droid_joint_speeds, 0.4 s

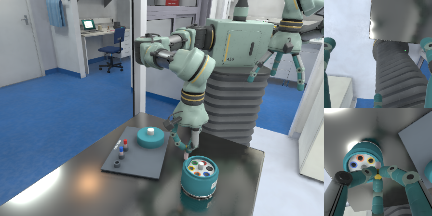R joints 88 45 -84 71 -130 116 -21, 583 -351 143, -3 2 -100, -99 -17 2, 8, tips 0 -11 146, 9 5 146, -12 7 146. L joints 110 6 -85 88 -112 121 -48, 451 -42 308, 0 0 -100, 0 -100 0, 142, tips 0 82 147, 71 -41 147, -71 -41 147. Torso joints 424. Base. Camera 1069 -500 517, -88 13 -45, 12 99 5

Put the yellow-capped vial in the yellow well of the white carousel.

[-0.05, -0.05, 0.01, -0.02, 0.01, -0.07, -0.04, 1.00, 0.000, 0.000, 0.000, 0.000, 0.000, 0.000, 0.000, 0.000, 0.000, 0.00, 0.00, 0.00, 0.00, 0.00, 0.00, 0.00, 0.00, 0.000, 0.000, 0.000, 0.000, 0.000, 0.000, 0.000, 0.000, 0.000, 0.000, 0.000, 0.000, 0.000]
